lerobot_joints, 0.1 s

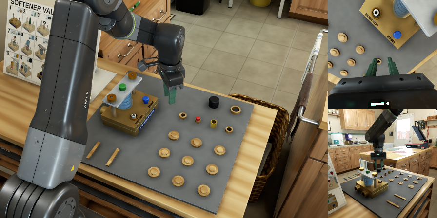R joints -4 48 79 0 53 47, 605 -22 934, 0 1 -100, 69 73 0, 31. Torso joints 508. Base. Camera -120 -365 1677, 63 32 -71, 44 -90 -1
{"j1.pos": -4.4, "j2.pos": 47.6, "j3.pos": 79.5, "j4.pos": 0.5, "j5.pos": 52.9, "j6.pos": 47.4, "grip.pos": 28, "t1.pos": 508.2, "forward.pos": 0.0, "left.pos": 0.0, "turn_left.pos": 0.0}

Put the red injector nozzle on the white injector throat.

{"j1.pos": 0.5, "j2.pos": 49.9, "j3.pos": 77.2, "j4.pos": 0.2, "j5.pos": 52.9, "j6.pos": 42.7, "grip.pos": 28, "t1.pos": 508.2, "forward.pos": 0.0, "left.pos": 0.0, "turn_left.pos": 0.0}
